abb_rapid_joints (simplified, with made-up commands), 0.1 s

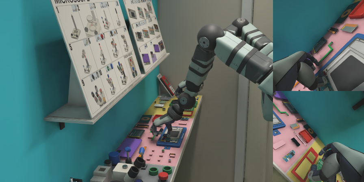R joints 136 51 41 128 51 19 -23, 470 -239 87, 0 1 -100, 100 1 0, 20, tips 14 16 91, 14 62 91, 5 36 62, -9 34 56. L joints 128 -10 29 110 34 19 26, 519 62 16, 7 0 -100, -99 -10 -7, 10, tips 14 -24 89, 15 -56 91, 6 -37 62, -8 -34 55. Torso joints 671. Base. Camera 210 1266 591, 31 -91 -28, -95 -31 -5
T_ROB_R: MoveAbsJ [136.5,50.9,40.8,127.9,50.9,18.7,-23.0], v10, fine, tool0;
T_ROB_R: g_MoveTo 20.0;
T_ROB_R: Set_thumb [13.8,16.5,90.9];
T_ROB_R: Set_index [13.7,61.9,91.3];
T_ROB_R: Set_middle [5.2,36.3,62.1];
T_ROB_R: Set_ring [-8.5,33.7,55.6];
T_ROB_L: MoveAbsJ [128.4,-9.9,28.6,109.9,34.4,18.8,25.8], v10, fine, tool0;
T_ROB_L: g_MoveTo 9.8;
T_ROB_L: Set_thumb [13.6,-24.0,89.3];
T_ROB_L: Set_index [14.7,-55.8,91.2];
T_ROB_L: Set_middle [5.7,-37.0,62.1];
T_ROB_L: Set_ring [-8.2,-34.0,55.2];
Set_torso [671.2];
Set_base [0.0,0.0,0.0];

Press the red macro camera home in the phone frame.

T_ROB_R: MoveAbsJ [136.2,50.7,40.8,127.4,50.7,18.5,-23.1], v20, fine, tool0;
T_ROB_R: g_MoveTo 20.1;
T_ROB_R: Set_thumb [13.1,15.7,90.1];
T_ROB_R: Set_index [13.5,61.9,91.2];
T_ROB_R: Set_middle [5.2,36.4,62.2];
T_ROB_R: Set_ring [-8.5,33.7,55.7];
T_ROB_L: MoveAbsJ [126.7,-10.3,27.8,109.0,34.1,19.4,25.5], v80, fine, tool0;
T_ROB_L: g_MoveTo 11.0;
T_ROB_L: Set_thumb [14.1,-23.1,90.8];
T_ROB_L: Set_index [14.7,-55.9,91.2];
T_ROB_L: Set_middle [5.7,-37.0,62.3];
T_ROB_L: Set_ring [-8.2,-34.0,54.7];
Set_base [0.0,-0.2,0.0];
